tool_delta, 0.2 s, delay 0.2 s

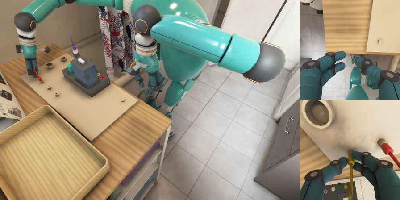R -550 566 653, -26 95 -15, 51 1 -86, 6, tips 0 -12 146, 12 11 147, -12 10 147. L 0 435 436, 0 100 1, -78 0 63, 17, tips 0 18 146, 12 -16 147, -12 -16 146. Base. Camera 1451, 3 76 65, 100 -4 0

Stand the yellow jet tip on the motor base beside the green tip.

R499499498500500500494t500507497i500495498m500496498 L500500500500500500501t500500500i500500500m500499500 B500500500
